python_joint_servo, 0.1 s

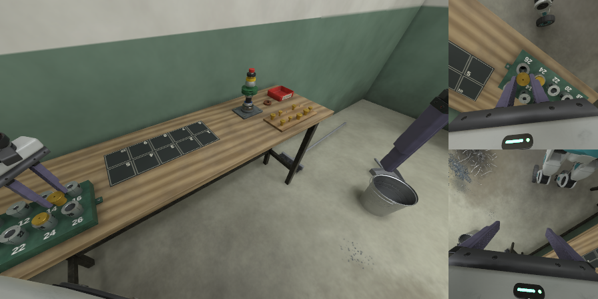R joints 133 59 -109 106 -64 102 -134, 400 -300 325, 0 0 -100, 0 100 0, 128. L joints 84 105 -88 110 90 -86 94, 290 537 127, 0 0 -100, -100 2 0, 36. Torso joints 374. Base. Camera 150 17 546, 70 15 -70, 21 -98 0
right.servo_j([2.321, 1.028, -1.905, 1.844, -1.123, 1.776, -2.343])
right.gripper.move(0.128)
left.servo_j([1.469, 1.830, -1.532, 1.923, 1.578, -1.508, 1.646])
left.gripper.move(0.036)
torso.move(0.374)
base.move(0.000, 0.000, 0.000)

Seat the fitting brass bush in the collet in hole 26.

left.servo_j([1.459, 1.831, -1.541, 1.955, 1.571, -1.490, 1.675])
left.gripper.move(0.000)
